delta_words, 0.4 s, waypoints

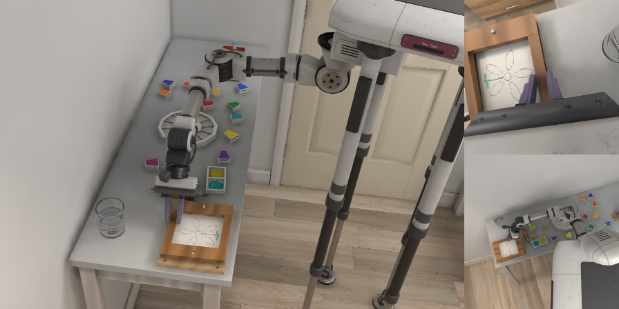R -108 1061 1022, -5 85 -53, -99 1 11, 20. Base. Camera 1099, 3 63 78, 100 -5 0

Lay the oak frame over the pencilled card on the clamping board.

R down 6 tipaway 0 close 20 B500501500
